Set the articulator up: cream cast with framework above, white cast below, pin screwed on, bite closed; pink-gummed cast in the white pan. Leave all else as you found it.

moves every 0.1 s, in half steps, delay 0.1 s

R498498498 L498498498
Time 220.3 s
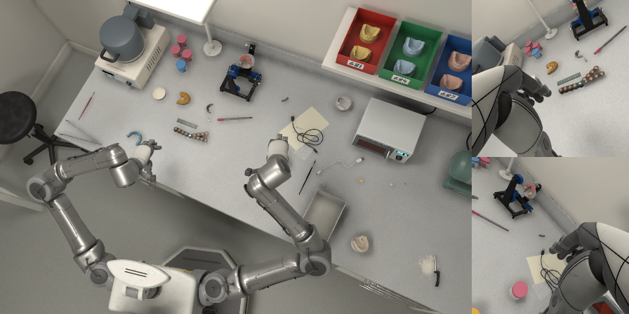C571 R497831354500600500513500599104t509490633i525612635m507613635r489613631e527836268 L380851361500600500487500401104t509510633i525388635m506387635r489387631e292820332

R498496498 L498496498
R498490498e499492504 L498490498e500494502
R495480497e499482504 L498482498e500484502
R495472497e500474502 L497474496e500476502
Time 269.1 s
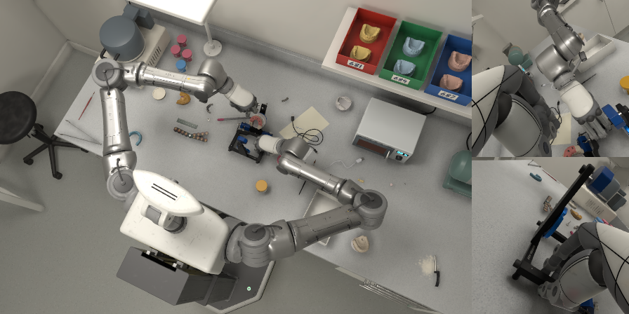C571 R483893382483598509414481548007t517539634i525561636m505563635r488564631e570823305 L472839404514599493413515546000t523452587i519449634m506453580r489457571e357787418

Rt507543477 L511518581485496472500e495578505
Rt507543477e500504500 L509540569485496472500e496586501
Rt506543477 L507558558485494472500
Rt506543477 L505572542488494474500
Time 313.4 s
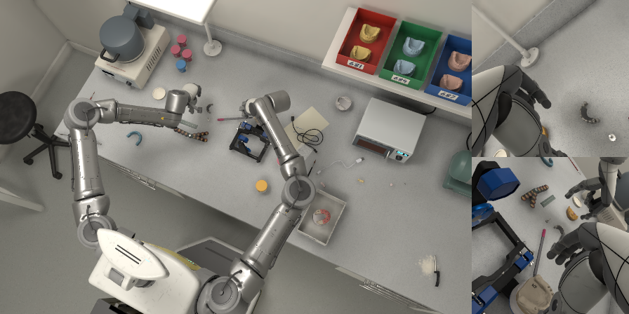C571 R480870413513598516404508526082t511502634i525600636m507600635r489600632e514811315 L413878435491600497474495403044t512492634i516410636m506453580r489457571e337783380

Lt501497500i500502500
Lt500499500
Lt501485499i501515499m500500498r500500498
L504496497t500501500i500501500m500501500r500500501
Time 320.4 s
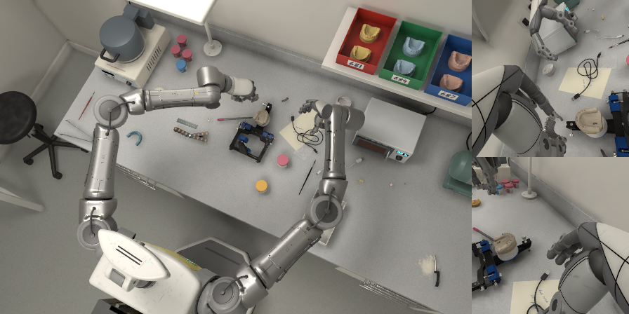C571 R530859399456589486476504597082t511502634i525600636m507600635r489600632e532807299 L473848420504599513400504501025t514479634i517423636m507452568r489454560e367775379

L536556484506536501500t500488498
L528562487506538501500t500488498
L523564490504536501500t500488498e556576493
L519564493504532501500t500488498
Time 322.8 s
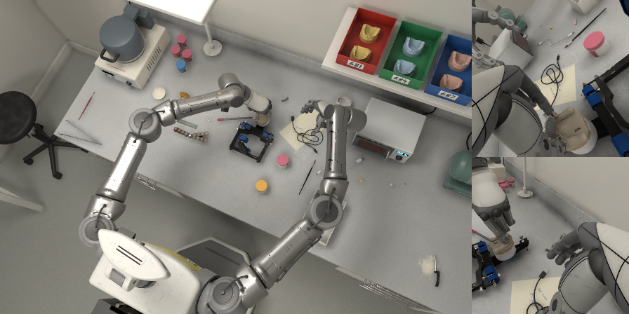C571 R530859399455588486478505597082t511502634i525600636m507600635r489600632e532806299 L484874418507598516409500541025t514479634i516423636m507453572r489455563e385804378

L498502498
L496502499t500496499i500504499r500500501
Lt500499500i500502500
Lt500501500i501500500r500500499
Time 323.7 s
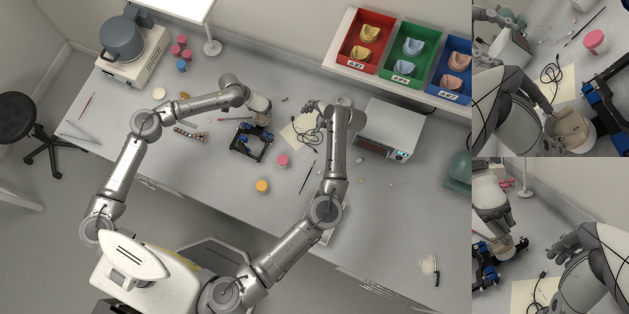C571 R530859399455588486478505597082t511502634i525600636m507600635r489600632e532806299 L484875418507598516409500541028t513481634i516420636m507453572r489455563e385805378

Lt500501500
Lt500499500i500498500m500500503r500501504
Lm500500506r500501506
L495490495502506500500m500500506r500501506
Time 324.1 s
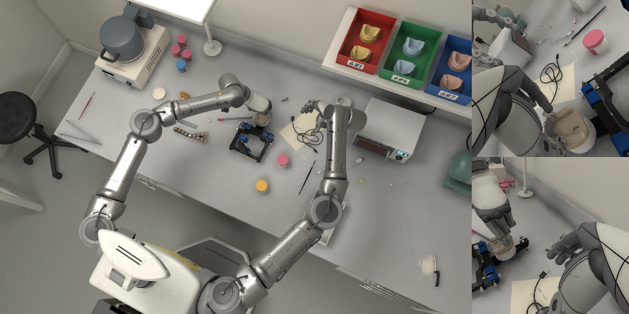C571 R530859399455588486478505597082t511502634i525600636m507600635r489600632e532806299 L484875418507598516409500541031t513482634i516417636m507453573r489455565e385805378

L493484491502510498500m500500505r500501504
L493480491m500500503r500501503
L493480493500502500500
L495484495
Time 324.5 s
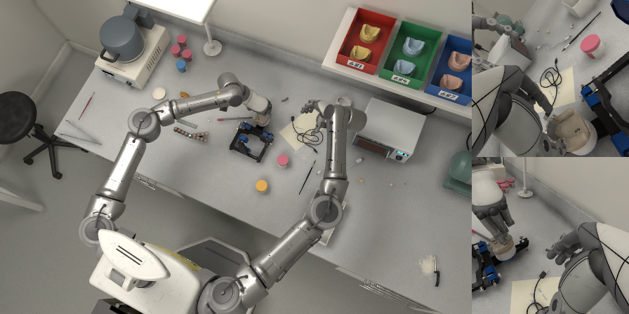C571 R530859399455588486478505597082t511502634i525600636m507600635r489600632e532806299 L483872417509598517411501545030t513481634i516417636m507453579r489457571e384804378

hold
hold
Lt500499501i500503500
Lt501496501i500506500
Lt501492501i500509500
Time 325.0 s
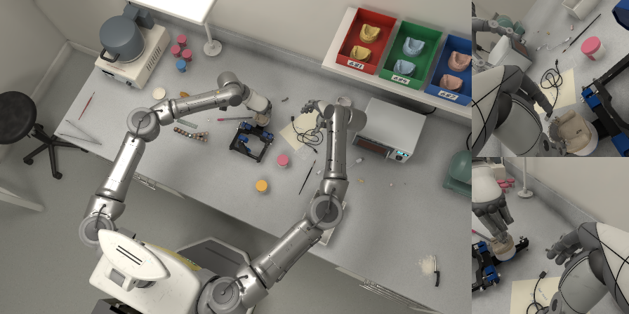C571 R530859399455588486478505597082t511502634i525600636m507600635r489600632e532806299 L483871417509598517411500545030t513481634i516417636m507453580r489457571e384803378

Lt502490500i500506500
Lt501495500i500506500
Lt501495500i500505500
Lt500497499i500506499
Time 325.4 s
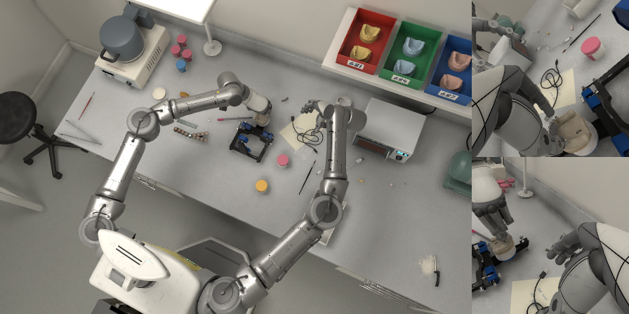C571 R530859399455588486478505597082t511502634i525600636m507600635r489600632e532806299 L483871417509598517411500545017t515472635i517425636m507453580r489457571e384803378

Lt500499500i499502500
Lt500499500
L498500498
L498506498i500501500
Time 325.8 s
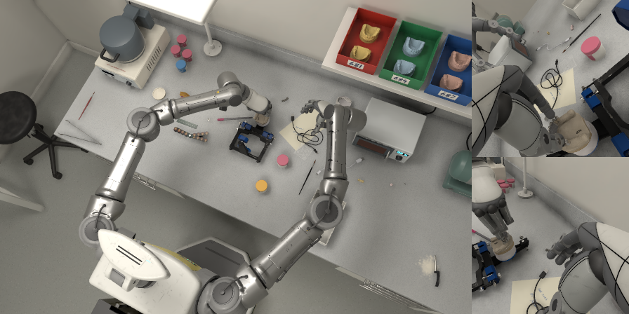C571 R530859399455588486478505597082t511502634i525600636m507600635r489600632e532806299 L483871417509598517411500545013t515470634i516429636m507453580r489457571e384803378

L498508498
L498506500
L498506500
L496510501i500501499
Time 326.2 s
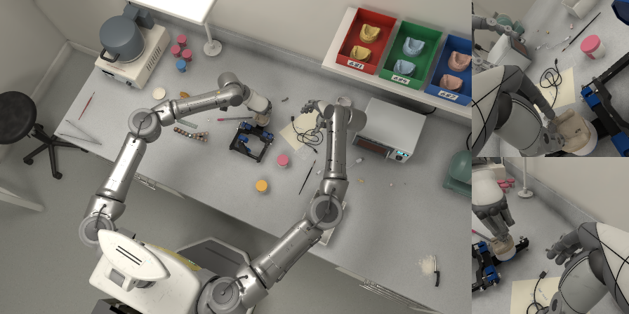C571 R530858399455588486478504597082t511502634i525600636m507600635r489600632e532806299 L483873417509598517411500545013t515470635i516429636m507453580r489457571e384804378

L498516500t500498499e519510493
L498520502
L498522502
L497526505t501494499i501503500
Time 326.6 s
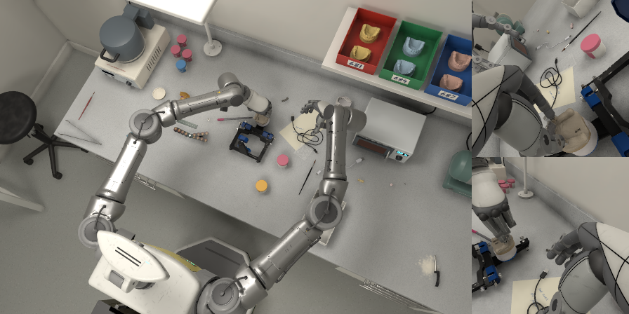C571 R530858399456588486478504597082t511502634i525600636m507600635r489600632e532806299 L484873417509598517411501545015t515472634i516429635m507453580r489457571e386804378

L497528505t501490498i501506499m500500498r500500498
Lt501485497i501511498m500500496r500500497
Lt501486497r500500497
L497526505t501486497m500500497r500500497
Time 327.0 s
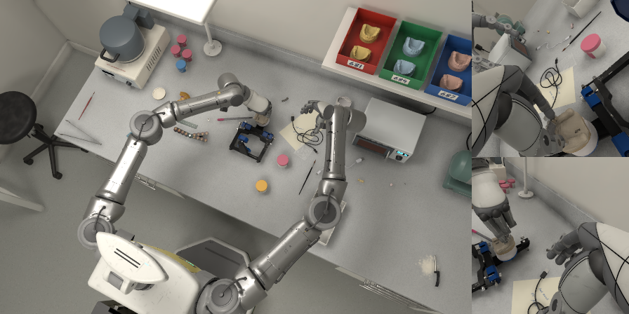C571 R530858399456588486478504597082t511502634i525600636m507600635r489600632e531806300 L484874417510598517411501545015t515472634i516429635m507453577r489457569e386805377

L494520503t501485497m500500497r500500497
L494512501t502485497m500500497r500500497
L494504501t502486497m500500497r500500497
L494496499t501486497m500500497r500499497
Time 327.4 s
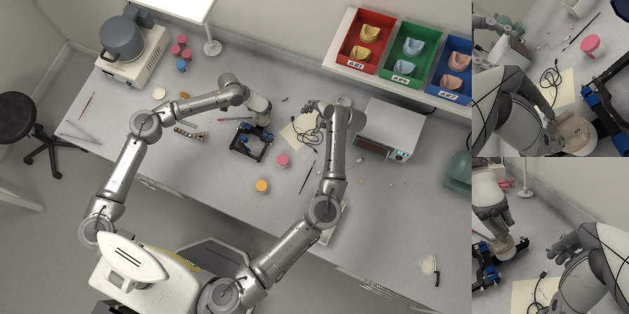C571 R530859399455588486478504597082t511502634i525600636m507600635r489600632e531806300 L484873417509598516411501545015t515472634i516429635m507453574r489457565e386805378

L493488495
L495484495t501489497i502510497m500500498r500500498
L495486495t500495498i501504498m500500501r500500501
Lt497513502i499486502m500500502r500501505
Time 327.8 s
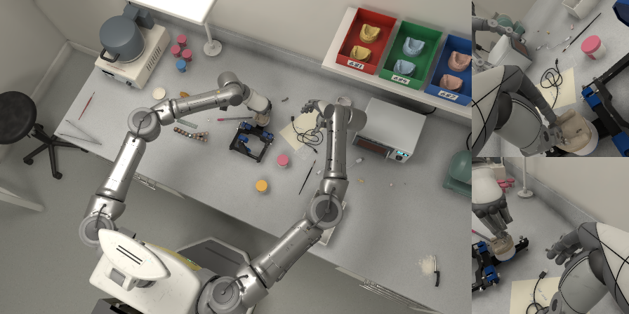C571 R530859399455588486478505597082t511502634i525600636m507600635r489600632e532806299 L483872417509598517411500545000t517460632i518438633m507453571r489456562e384803378

Lt496521502i498480502m500500508r500501506
L495498497t497518501i499484501r500501506
Li500491500r500500505
Lm500500503
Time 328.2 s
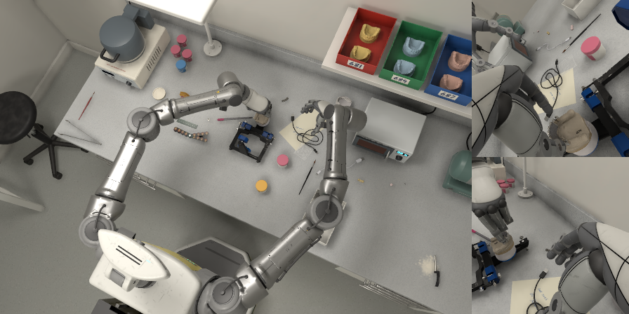C571 R530859399455588486478505597082t511502634i525600636m507600635r489600632e532806299 L483871417509598517411500545029t514480634i516418635m507453578r489457569e384803378

hold
hold
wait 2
L498504500
L498510500
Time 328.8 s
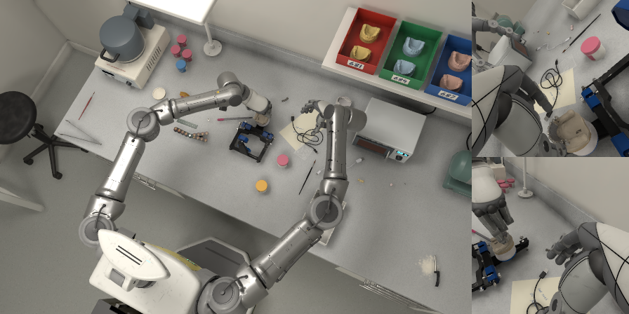C571 R530859399455588486478505597082t511502634i525600636m507600635r489600632e532806299 L483871417509598517411500545032t513483634i516416635m507453580r489457572e384803378

L498514500
L500512502502500500500
L498510502
L498506500
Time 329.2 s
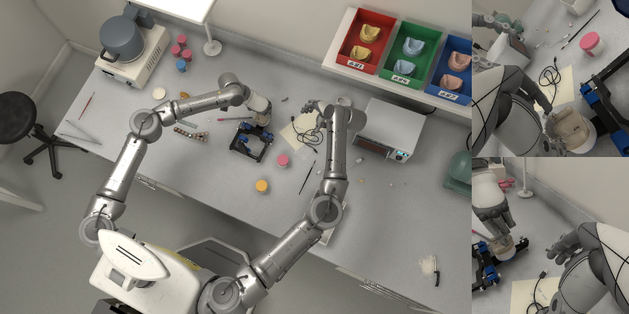C571 R530859399455588486478505597082t511502634i525600636m507600635r489600632e532806299 L484875418509598517411500545032t513483634i516416635m507453580r489457572e385805378

L498502498
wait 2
Lt501496500i500503500
Lt501495500i500504500
Li500504500
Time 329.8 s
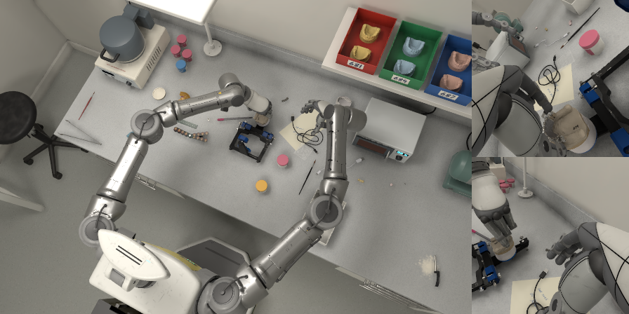C571 R530859399455588486478505597082t511502634i525600636m507600635r489600632e532806299 L484875418509598517411500545031t513482634i516416635m507453580r489457572e386806378

Lt501497500i500504500
Lt500502500i500504500
Lt500499500i500502500r500500499
Lt500497500i500503500m500500497r500500497
Lt500496500i500504500
Lt500496500m500500496r500500497
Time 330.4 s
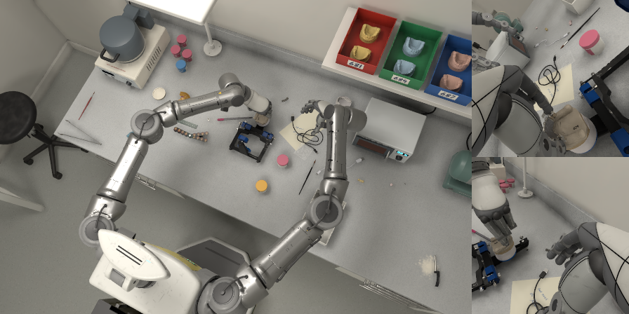C571 R530859399455588486478505597082t511502634i525600636m507600635r489600632e532806299 L484875418509598517411500545026t514479634i516420635m507453579r489457570e386806378

Lt500495499i500505499m500500497r500499497
Li501506499m500500497
Lr500499498
Lt500495500
L495496497
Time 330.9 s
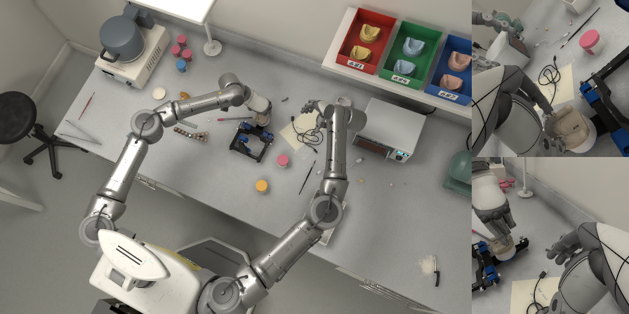C571 R530859399455588486478505597082t511502634i525600636m507600635r489600632e532806299 L484875418509598517411500545025t514478634i516421635m507453574r489456566e386806378

L495494495
L495492495
hold
hold
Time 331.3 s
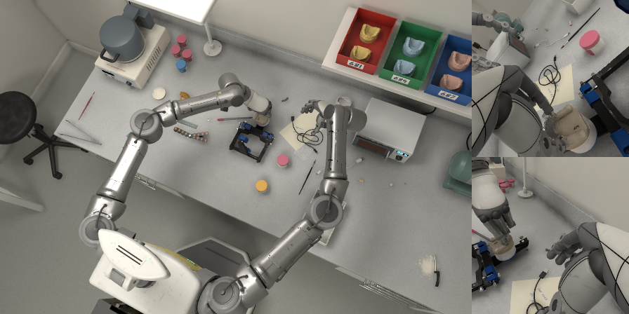C571 R530859399455588486478505597082t511502634i525600636m507600635r489600632e532806299 L484875418509598517411500545025t514478634i516421635m507453574r489456566e385805378

hold
Lt500498500i500503500
Lt500501500i500499500
hold
Lt500501500
Lt500501500i500499500
Lt500502500i500499500
Lt499505500i500495500
Lt499504500i500496500m500500503r500501503
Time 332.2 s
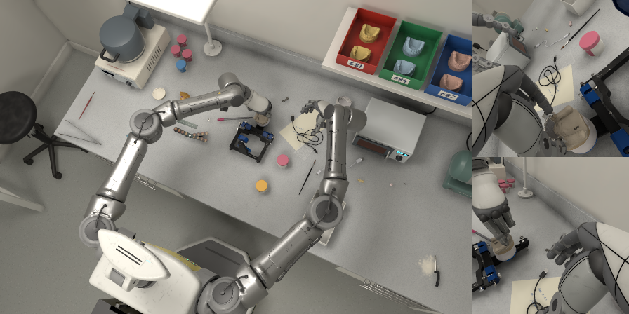C571 R530859399455588486478505597082t511502634i525600636m507600635r489600632e532806299 L484875418509598517411500545028t514480634i516419636m507453574r489456566e385805378

Lm500500504r500501504
Lm500500505r500501504
L495488497r500500503
L493474493
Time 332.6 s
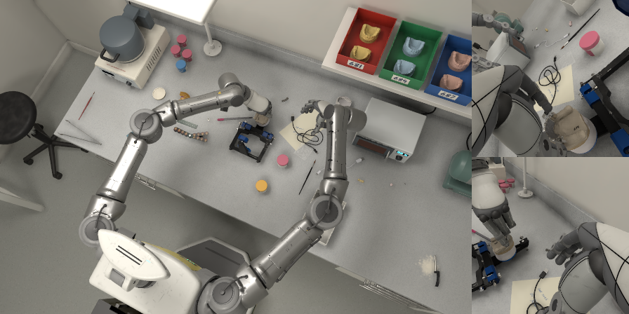C571 R530859399455588486478505597082t511502634i525600636m507600635r489600632e532806299 L484875418509598517411500545033t513484634i516415636m507453579r489457570e385805378

Re488502514 L492454489t500499500e494470503
L490434485
L490440485
L493468491
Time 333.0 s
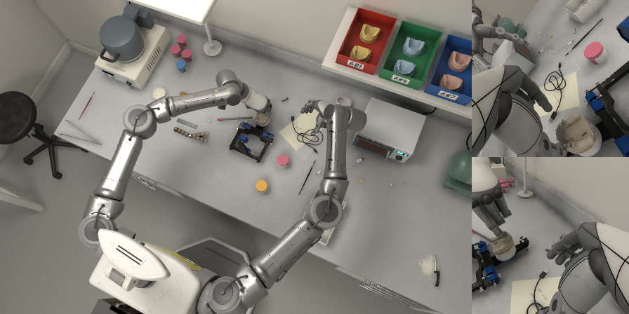C571 R530859399455588486478505597082t511502634i525600636m507600635r489600632e532806299 L483864416509598518411500545033t513483634i516415636m507453580r489457571e382799379

L497492496
hold
hold
hold
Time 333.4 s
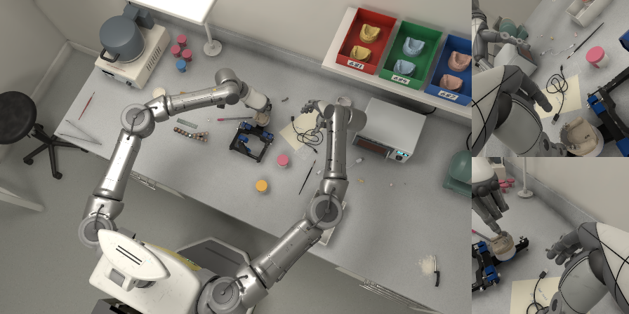C571 R530859399455588486478505597082t511502634i525600636m507600635r489600632e532806299 L482863416509598517411500545032t513483634i516415636m507453580r489457571e381796379

L489466482498500500500t500502500i500499500
L479438467496500503500i500498500
L470434450497498505500e466448503
L464448437495498507500e460448500
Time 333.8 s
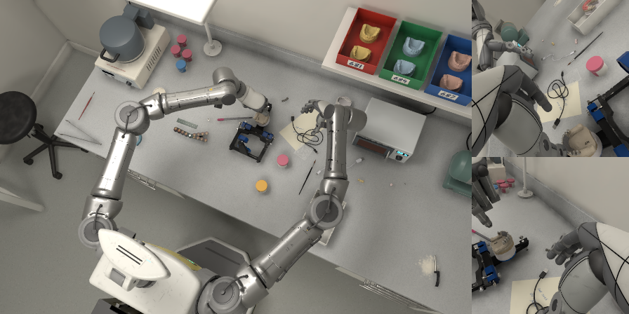C571 R530859399455588486478505597082t511502634i525600636m507600635r489600632e532806299 L480855411507598516411499545034t513484634i516414636m507453580r489457571e377792380

L460456429493500507500e462454500
L460462429493500507500e461460498
L463482435493500505500e469472499
L469500446493500505500
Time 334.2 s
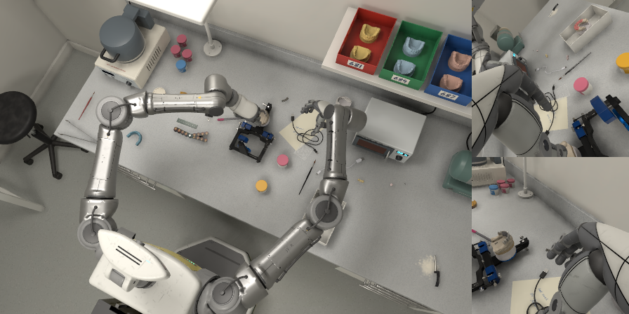C571 R530859399455588486478505597082t511502634i525600636m507600635r489600632e532806299 L472846397503599513410497544035t513485634i516414636m507453580r489457571e367780380

L481508467
hold
L496500499
hold
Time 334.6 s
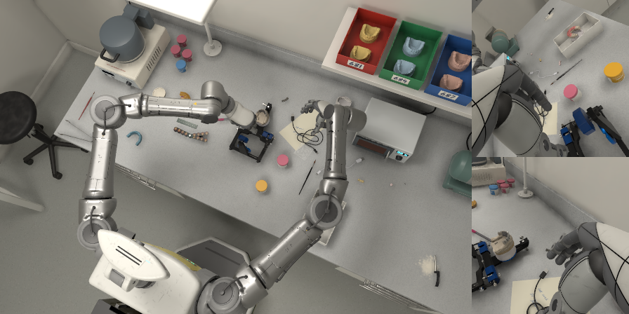C571 R530859399455588486478505597082t511502634i525600636m507600635r489600632e532806299 L469848391501599510410497544035t513485634i516414636m507453580r489457571e364777380

L495500495
L486510474492502501500
L475524455484504503500
L478534465484504503500
